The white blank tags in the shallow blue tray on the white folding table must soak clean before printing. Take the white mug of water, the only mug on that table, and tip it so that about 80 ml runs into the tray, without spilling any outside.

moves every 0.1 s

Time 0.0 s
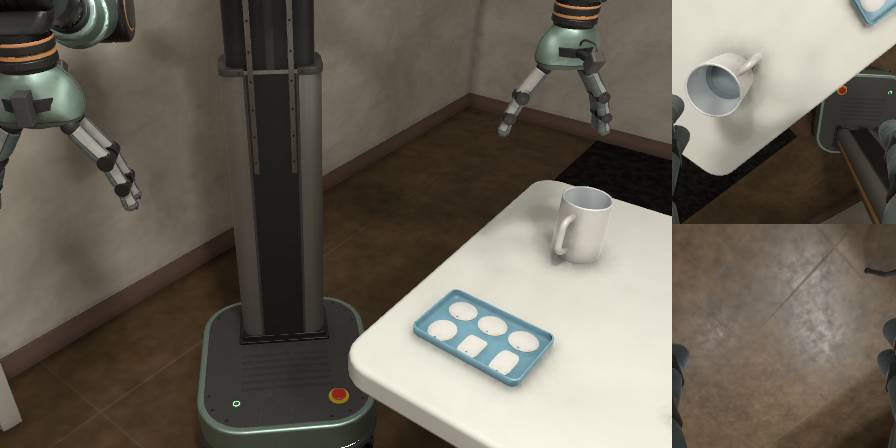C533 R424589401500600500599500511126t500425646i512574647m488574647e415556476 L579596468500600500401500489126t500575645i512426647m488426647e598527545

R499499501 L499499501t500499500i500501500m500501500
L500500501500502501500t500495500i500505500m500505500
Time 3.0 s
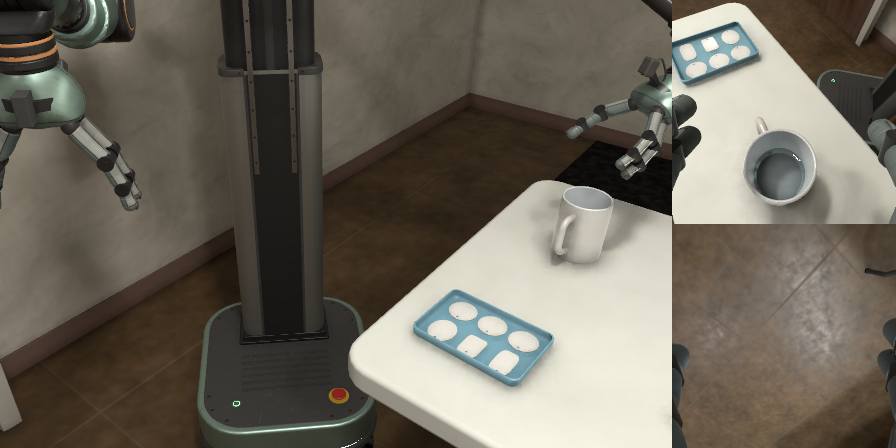C533 R424589401500600500599500511126t500425646i512574647m488574647e415556476 L603609478424561478472500596116t500567646i512434647m488434647e594534536

hold
hold
R499500501
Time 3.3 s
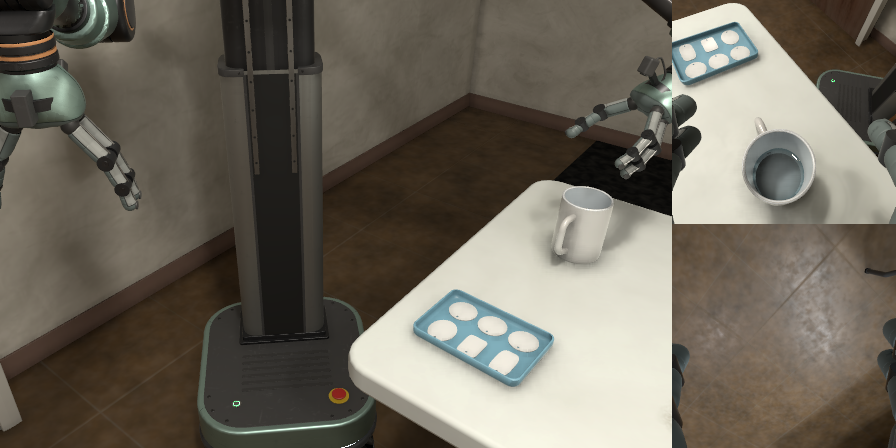C533 R424589401500600500599500511126t500425646i512574647m488574647e415556476 L603609478424561478472500596116t500567646i512434647m488434647e594534536

R499504501e500504499 L499503501e500505498
R499510501e500511499 L499510501e500512498
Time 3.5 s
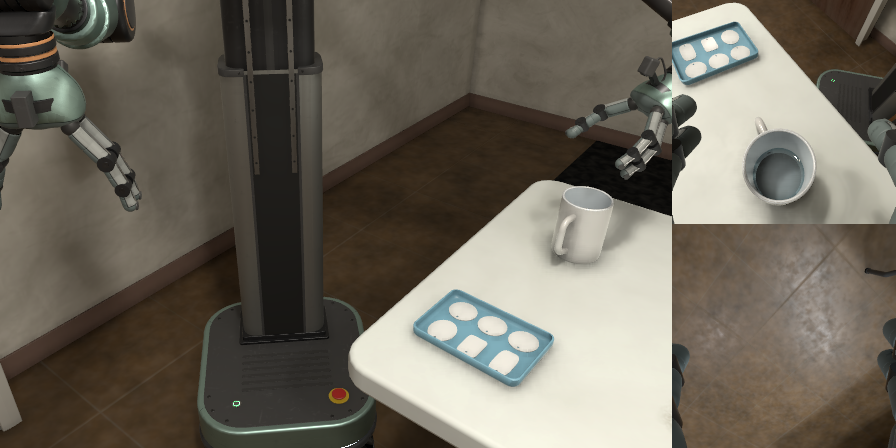C533 R424589401500600500599500511126t500425646i512574647m488574647e415556476 L603610478424562478472500596116t500567646i512434647m488434647e594535536

R499517501e500518499 L499517501e500519498
R499523501e500521500 L499522500e499524496
